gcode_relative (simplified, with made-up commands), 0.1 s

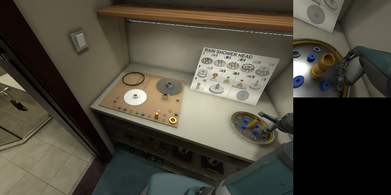R 473 -360 16, 6 1 -100, 68 -73 4, 10, tips 17 29 107, 18 64 108, 7 43 65. Base. Camera 18 192 581, 68 17 -72, 24 -97 0

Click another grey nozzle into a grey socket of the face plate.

G91 G1 X0.0 Y0.0 Z0.0 A0.0 B0.0 C0.0 S10.7
M100 (middle) 0.0 0.0 2.0
